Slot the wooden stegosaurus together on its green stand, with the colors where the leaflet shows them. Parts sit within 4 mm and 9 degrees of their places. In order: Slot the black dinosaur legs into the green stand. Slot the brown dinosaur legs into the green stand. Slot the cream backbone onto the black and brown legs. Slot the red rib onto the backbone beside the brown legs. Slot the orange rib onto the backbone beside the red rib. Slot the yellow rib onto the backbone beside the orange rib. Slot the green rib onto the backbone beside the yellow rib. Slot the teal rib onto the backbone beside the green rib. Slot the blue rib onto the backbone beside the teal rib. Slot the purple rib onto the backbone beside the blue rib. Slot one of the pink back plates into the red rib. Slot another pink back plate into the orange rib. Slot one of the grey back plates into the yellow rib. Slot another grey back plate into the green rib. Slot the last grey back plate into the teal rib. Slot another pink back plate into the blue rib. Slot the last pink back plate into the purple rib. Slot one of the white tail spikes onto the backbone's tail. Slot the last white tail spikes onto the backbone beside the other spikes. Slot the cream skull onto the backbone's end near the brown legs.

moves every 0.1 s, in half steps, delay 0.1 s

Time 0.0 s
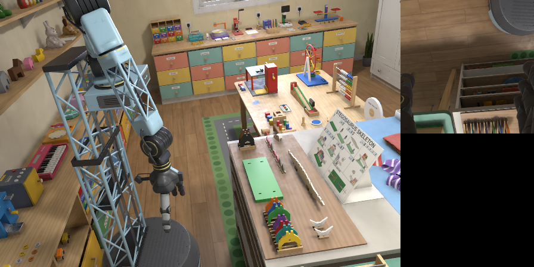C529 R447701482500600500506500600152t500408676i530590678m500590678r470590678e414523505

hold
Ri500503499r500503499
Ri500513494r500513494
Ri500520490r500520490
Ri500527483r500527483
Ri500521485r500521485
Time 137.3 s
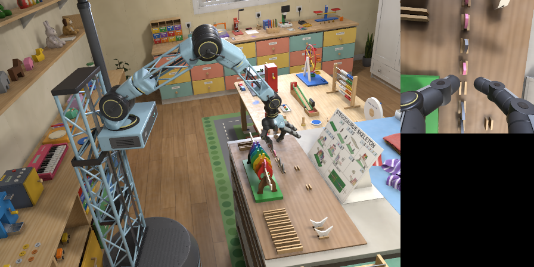C529 R571743643509597522599489508020t500477676i530624657m500520678r470624657e496588596

R500538502
R500520500
R500510500500500500500
R500502500
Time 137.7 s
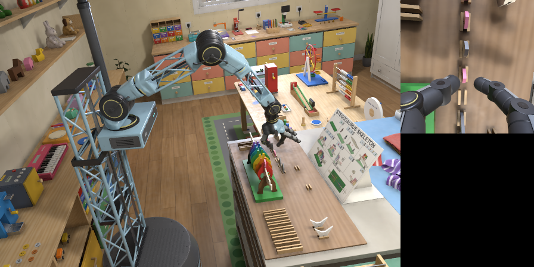C529 R571749644509597522599489508020t500477676i530624657m500520678r470624657e498592597

hold
hold
hold
R500520500
R500540500
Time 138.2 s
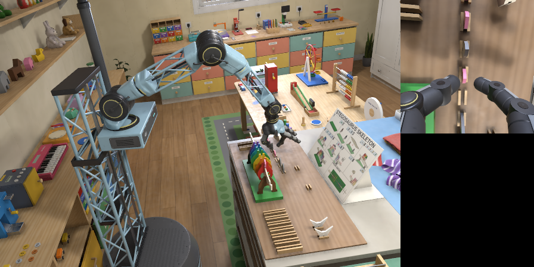C529 R571749644509597522599489508020t500477676i530624657m500520678r470624657e498593597

R500546500
R500534500
R498516499
hold
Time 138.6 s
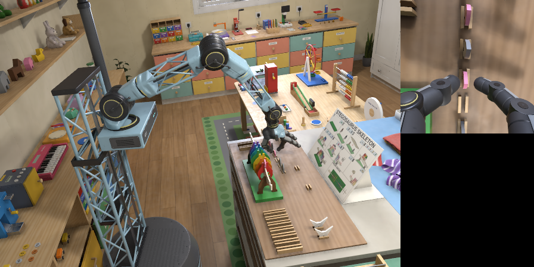C529 R571757644509597522599489508020t500477676i530624657m500520678r470624657e501598597

hold
R500500500t500501500m500498500
Rt500505500m500494500
hold
Rt500505500m500494500
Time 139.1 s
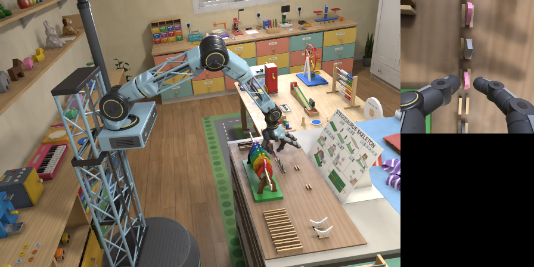C529 R571757644509597522599489508014t500479676i530624657m500517678r470624657e501598597

Rt500505500m500494500
Rt500505500m500494500
Rt500505500m500494499
Rt500501500m500498499
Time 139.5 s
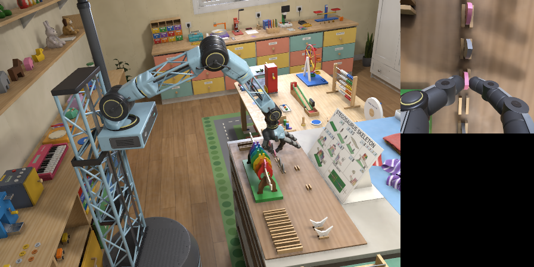C529 R571757644509597522599489508003t500484676i530624657m500511679r470624657e501598597

Rt500510495i500498502m500482491r500497503
Rt500521489i500496504m500466480r500494505
R500496500t500528484i500493506m500457471r500493506
R500476500i500492506r500492506
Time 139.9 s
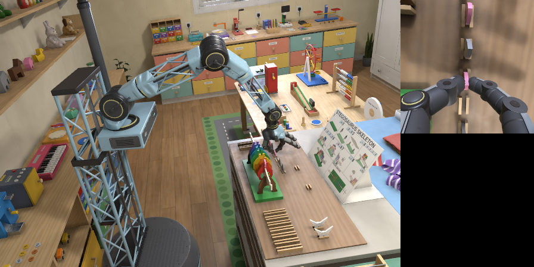C529 R571757644509597522599489508000t500486675i530622659m500509678r470620660e501598597

R499452496t500527485i500492506r500492506e484466487
R494424485i500492506r500492506e473444476
R488408468i500492505r500492505
R480408443i500492505r500492505
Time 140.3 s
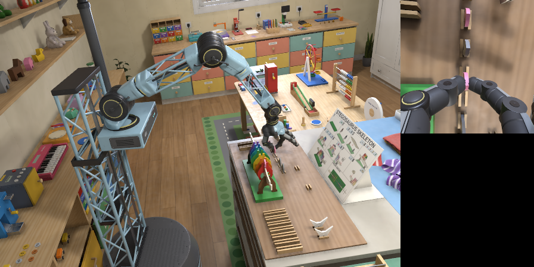C529 R571746642510597522599488508000t500487675i530612667m500509677r470611668e496588593

R470418423i500492505r500492505
R464432408i500492505r500492505
R463438402i500492504r500492504
R461442401i500492504r500495502
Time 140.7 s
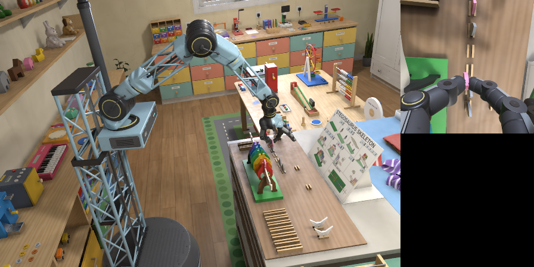C529 R565730626510597521599488508000t500487675i530602673m500509677r470601674e486574581

R463442400
R463442400500502500500i500496502r500497501
R463442400
R461442403
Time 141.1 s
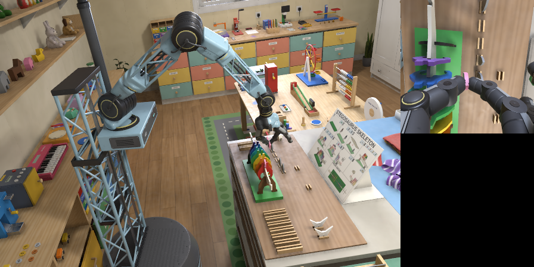C529 R557719607511597521599487507000t500487675i530595676m500509677r470596676e473564569

R461442401
R463442402
R464448404e437472446
R471482425
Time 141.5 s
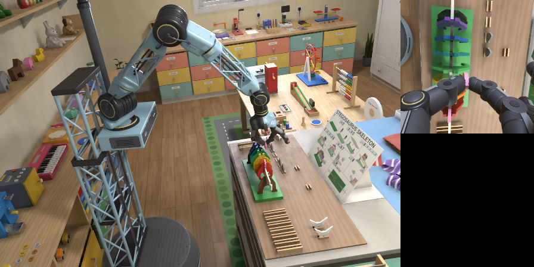C529 R549707587511597521599487507000t500487675i530595676m500509677r470595676e460556558

R481516447
R492536475
R498532492
R500518498
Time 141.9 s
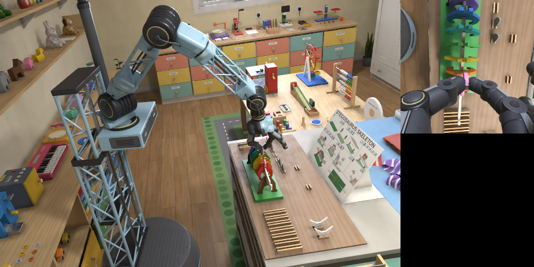C529 R546709577510597522599488507000t500487675i530595676m500509677r470595676e459558553

hold
hold
hold
R500502500
R500506500
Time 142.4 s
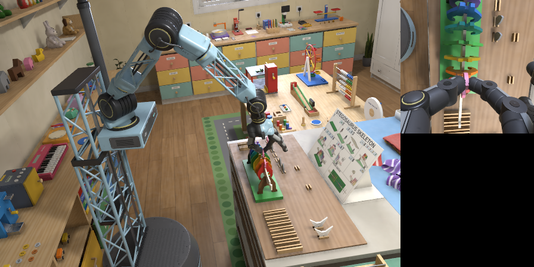C529 R545711577510597521599488507000t500487675i530595676m500509677r470595676e460559553

R500510500498502500500
R500512500
R500512500
R500510498
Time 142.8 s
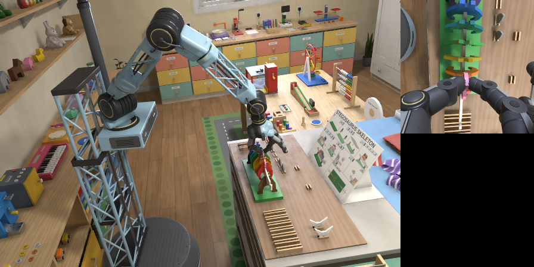C529 R545713577510597521599488507000t500487675i530595676m500509677r470595676e461560553

R501510498
R500510500
R500510502
R500510500
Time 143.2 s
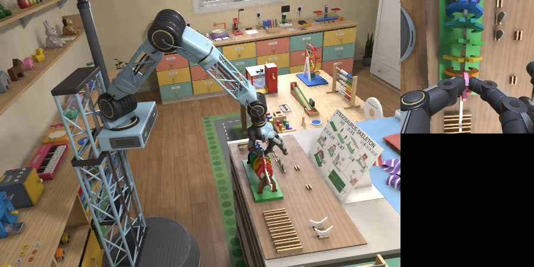C529 R546715577510597521599488507000t500487675i530595676m500509677r470595676e462561553

R500510500
R500510500
R500510500
hold
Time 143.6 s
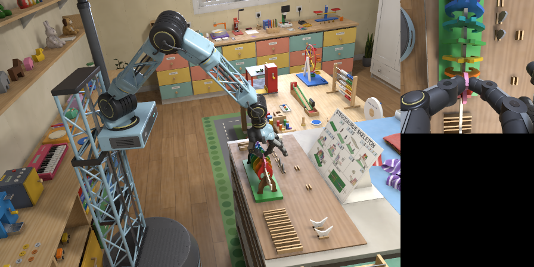C529 R546717577510597521599488507000t500487675i530595676m500509677r470595676e463562553

hold
R500502500
hold
hold
Rt500515493m500475487
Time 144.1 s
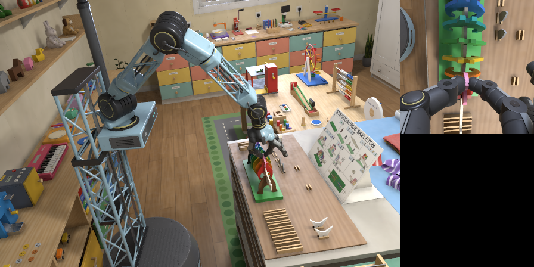C529 R546718577510597521599488506000t500487675i530595676m500509677r470595676e464562553

Rt500501499m500497499
Rt500499500m500501500
hold
Rt500499500
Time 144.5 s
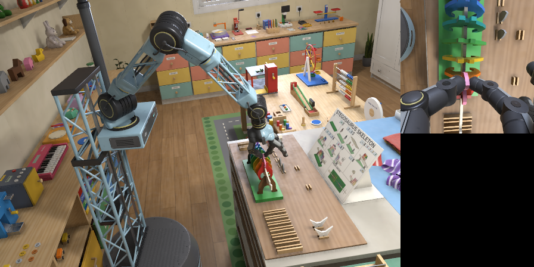C529 R546718577510597521599488506003t500486675i530595676m500512678r470595676e464562553

Rm500499499
Rt500496500m500501499
Rm500502499
Rt500496500
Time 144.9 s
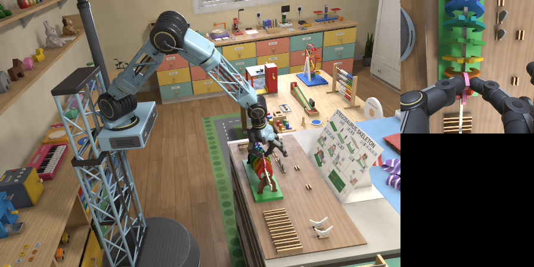C529 R546718577510597521599488506006t500484674i530595676m500513677r470595676e464562553

Rm500501500
R500490500t500493501i500509496m500505501r500508496
R500468500t500491502i500517491m500506501r500516491
R508454508t500493502i500520488m500506501r500517490
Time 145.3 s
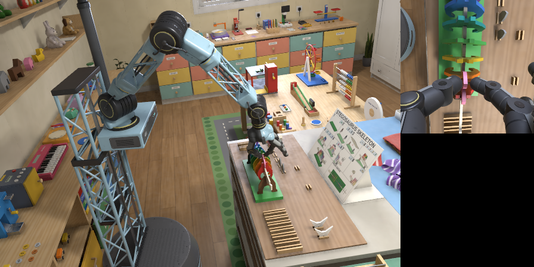C529 R546715577510597521599488507016t500478675i530603673m500517678r470602672e462561553

R525464525500500502500t500498501i500519487r500516490
R546494542501500506500t500502500i500513490r500512492
R559530553500498508500t500503500i500508493r500510492
R564554558500498508500i500503497r500507494
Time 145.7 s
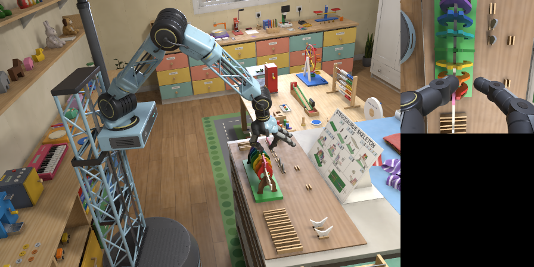C529 R553713584507598521599491507020t500476676i530620661m500520678r470620661e467563558

R564564558500498508500
R564564558500500506500i500503497
R564562558500500506500
R562564559500500506500
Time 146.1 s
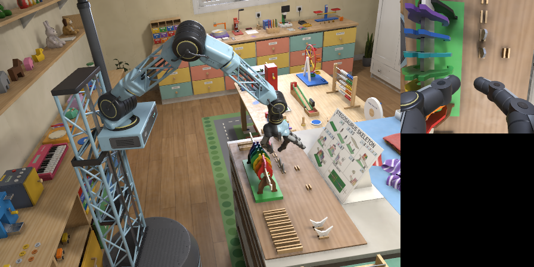C529 R566726596501598521600497507019t500478676i530619662m500520678r470624657e483578565

R559566555500498506500i500503497
R548568544i500506494
R529566526
R513556509500500498500
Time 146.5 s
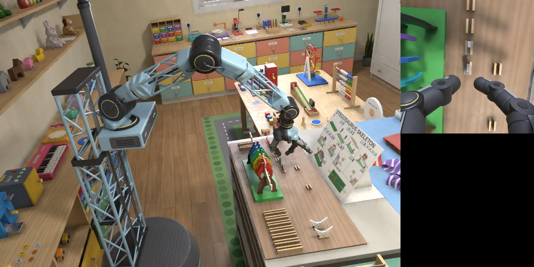C529 R576740605497598521600501508019t500478676i530618662m500520678r470624657e494593572

R502540501
R500524500
R500510500
hold
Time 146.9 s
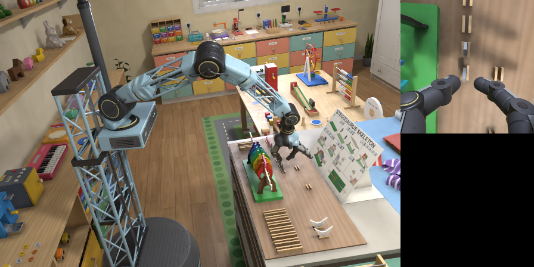C529 R576745605498598521600501508019t500478676i530619662m500520678r470624657e496597572

hold
R498516500
R500532500
R500544500e511534493
R502540500
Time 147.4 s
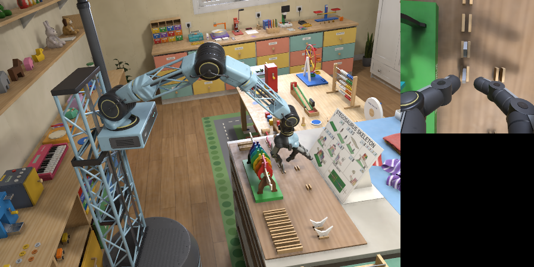C529 R576750605498598521600501509019t500478676i530619662m500520678r470624657e498601572

R500530500500500500500
R500520500
hold
hold
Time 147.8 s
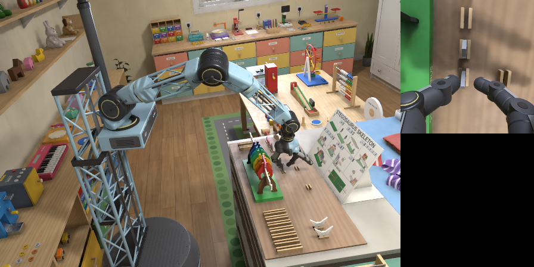C529 R576755605497598521600501509019t500478676i530619662m500520678r470624657e499605572

hold
Rt500504500m500496500
Rt500505500m500494500
Rt500505500
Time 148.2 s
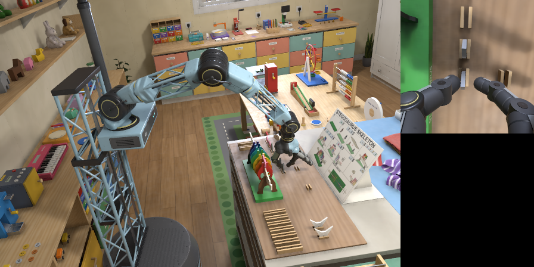C529 R576755605497598521600501509016t500479676i530619662m500518678r470624657e499605572

Rt500505500m500494500
Rt500505500m500494500
Rt500505500m500494500
Rt500502500m500498499
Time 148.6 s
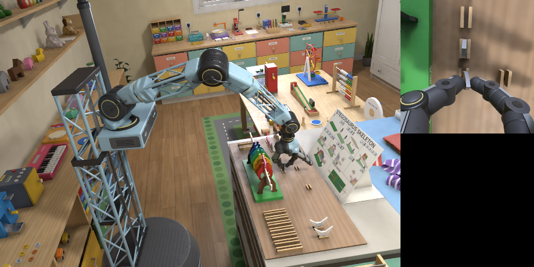C529 R576755605498598521600501509004t500485676i530619662m500512679r470624657e499605572

Rt500510495i500504496m500483491r500498502
Rt500521489i500501499m500467480r500494505
Rt500529483i500497503m500457471r500493506
R500490500i500495504r500492506
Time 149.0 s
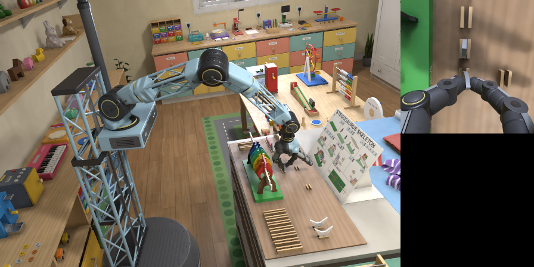C529 R576755605497598521600501509000t500487675i530617664m500510677r470620660e499605572

R500470500t500527485i500494504r500492506
R496440499i500494504r500492506
R491414496i500495503r500492505
R481400488500500498500i500494504r500492505
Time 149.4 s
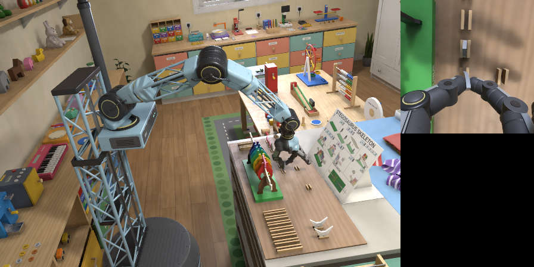C529 R576748605498598521600500509000t500488675i530610669m500510677r470611668e495597571

R468398481501500498500i500494504r500492505
R453402470501500496500i500494503r500492505
R443410463501500496500i500498501r500493504
R434418457500500494500i500498501
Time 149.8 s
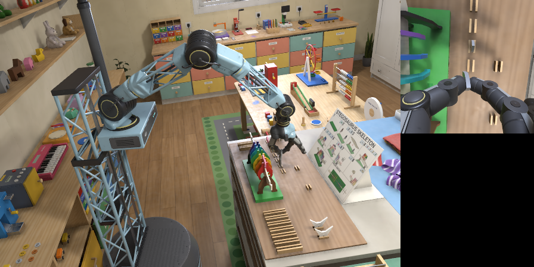C529 R569728600501598521600497508000t500488675i530602673m500510677r470601674e484578567

R427424456502502493500i500497502
R425426455502502493500
R424428453500500494500
R434442457500500494500i500500499r500498500e422440468
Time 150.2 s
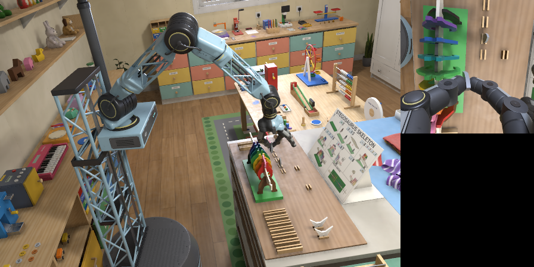C529 R555712591507597521599491507000t500488675i530600675m500510677r470598675e467560562

R446466464
R463494476502500500500i500500499r500498501
R485514489i500496502r500498501
R496520499
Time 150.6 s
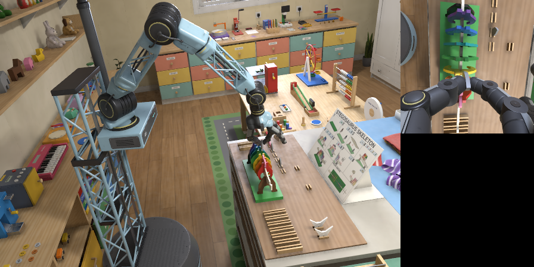C529 R545706585510597522599488507000t500488675i530599674m500510677r470596676e459555557

hold
hold
hold
hold
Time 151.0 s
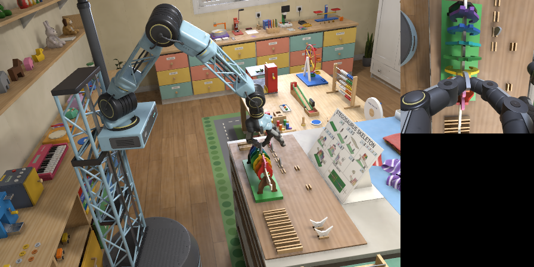C529 R545708585510597522599488507000t500488675i530595676m500510677r470594676e460556557

hold
R500504500499502496500
R498508500497502495500
R498512499497500495500
R498512499
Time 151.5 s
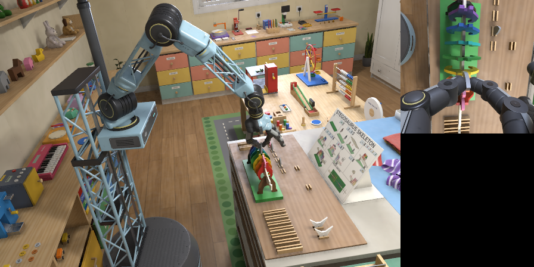C529 R545709585512597521599486507000t500488675i530595676m500510677r470594676e460556558

R500514498
R500512500
R500510502
R500510500
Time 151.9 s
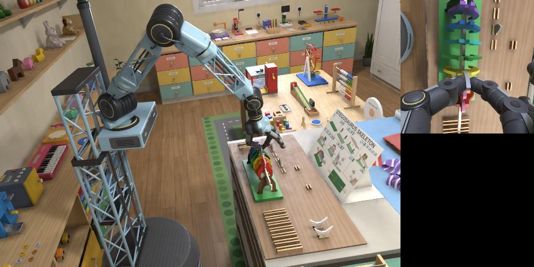C529 R545712585513597520599486507000t500488675i530595676m500510677r470594676e461557558

R500510500
R500512500
R500512500
R500512500
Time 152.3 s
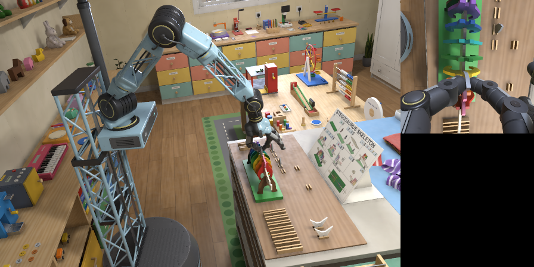C529 R545714585513597520599486507000t500488675i530595676m500510677r470594676e462558557

R500510500
R500510500
hold
hold
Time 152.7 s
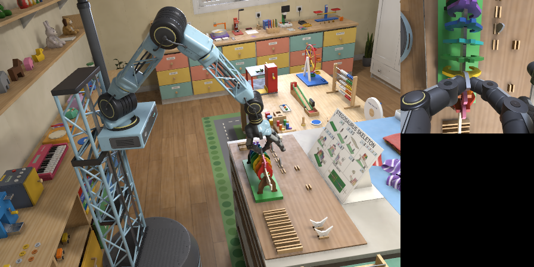C529 R545716585513597520599486507000t500488675i530595676m500510677r470594676e463559557

hold
Rt500522489i500499500m500465480
Rt500509496m500486494
Rt500499500i500501500m500499500
Ri500501500m500501500
Rt500499500
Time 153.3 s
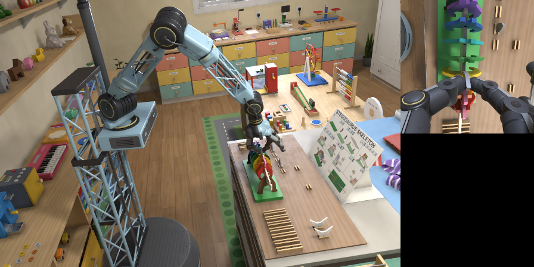C529 R545716585513597520599486507002t500486675i530596676m500511678r470594676e463559557

hold
Rt500498500m500501499
Rt500497499m500502499
R500500500
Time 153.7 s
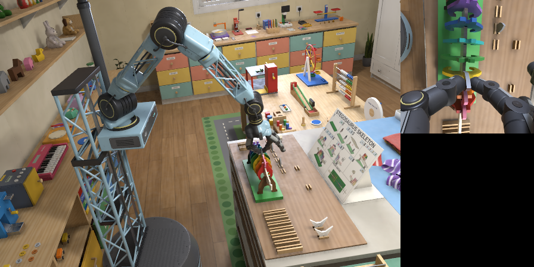C529 R545716585513597520599486507005t500484675i530596676m500513678r470594676e463559557

Rt500498500i500503498m500502500r500504498
R500498500t500497501i500515491m500504501r500516491
R500480500t500496501i500517490m500505501r500517491
R500458502t500497501i500519488r500516490
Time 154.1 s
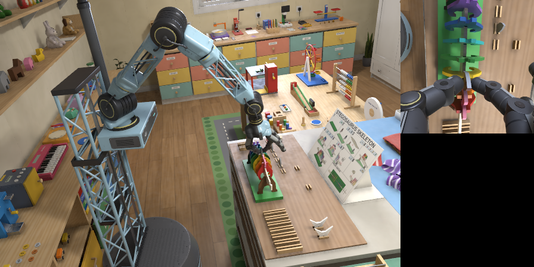C529 R545716585513597520599486507011t500482675i530604672m500516678r470604672e463559557

R509440512t500496501i500515489m500504500r500514490
R521440526500500502500t500498501i500511492m500502500r500512491
R540474546501500504500i500506495r500509493
R556518560501500506500i500503497
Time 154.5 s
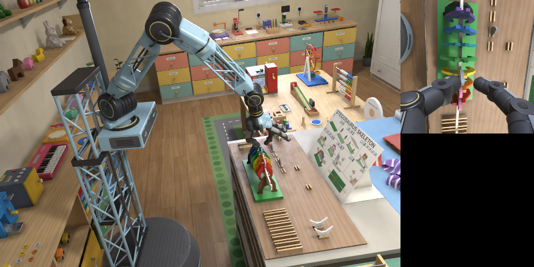C529 R547705588512597520599486507018t500478676i530622659m500520678r470622660e461555562

R565548570502500508500
R567552572500498506500t500499500i500501499r500501499
R563550571499498504500i500501499
R563550571501500504500
